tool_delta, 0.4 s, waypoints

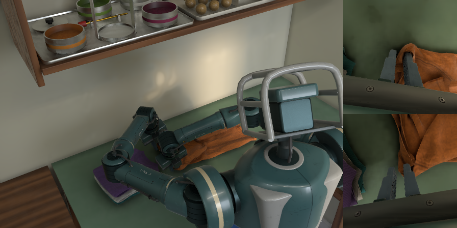R -32 1046 1073, 7 93 37, 83 -25 49, 15. L -99 1044 1198, 15 96 25, 84 -25 48, 15. Base. Camera 1075, -2 59 80, 100 4 0

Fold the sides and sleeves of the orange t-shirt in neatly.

R503487490510500503506 L502486489510501501505 B500500500
